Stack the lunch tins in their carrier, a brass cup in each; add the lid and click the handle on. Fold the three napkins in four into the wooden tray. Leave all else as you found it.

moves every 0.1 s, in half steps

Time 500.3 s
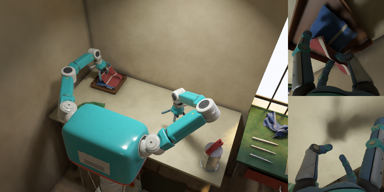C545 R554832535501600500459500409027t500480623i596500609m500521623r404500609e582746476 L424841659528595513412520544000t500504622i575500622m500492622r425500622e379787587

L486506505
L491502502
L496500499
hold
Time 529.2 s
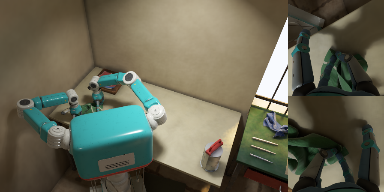C545 R418861593499600500600501505000t500495624i579500621m500508624r419500620e483783571 L385861560500600500401500512000t500507625i578500621m500494625r419500620e330790517

Lr502500501
R502506499 Lr499500499
Ri499500500 Li499500500r500500499
Lr501500500
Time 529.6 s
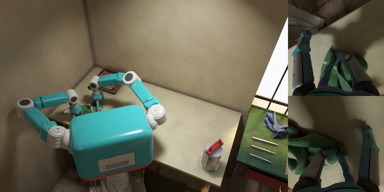C545 R418861593499600500600501505000t500495624i578500621m500508624r418500620e483783571 L385861560500600500401500512000t500507625i576500622m500494625r420500620e330790517

Ri499500500 Lr503500501
Ri498500501 Lr504500502
hold
hold
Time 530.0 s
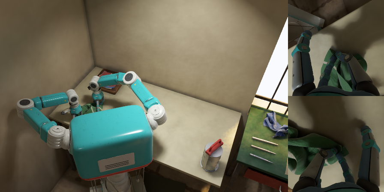C545 R418861593499600500600501505000t500495624i576500622m500508624r418500619e483783571 L385861560500600500401500512000t500507625i575500622m500494625r423500621e330790517

hold
R502494499 L500494498
R504482499 L500482498500502500500
R504464501500504500500 L500466498500504498500
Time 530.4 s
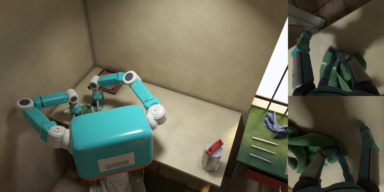C545 R418860593500600500600500505000t500495624i575500622m500508624r418500619e484782572 L385859560500600500401500513000t500507625i575500622m500494625r424500622e330790516

R504450501500506500500 L500454498500506498500
R506446499500510498500 L500448500500512500500
R510448500500516498500 L499448504500518500500
R515448499500520500500 L499450504500524500500
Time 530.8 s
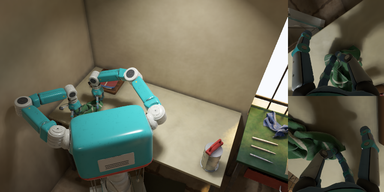C545 R420849594501600500600499497000t500495624i575500622m500508624r418500619e486775572 L385849560501600500402501521000t500507625i575500622m500494625r424500622e329784516

R516448500500522500500 L497450505500528500500
R516452500500524500500 L499450506500530500500
R518452500500526500500 L499452506500532500500
R520452501500526500500 L501452506500532500500
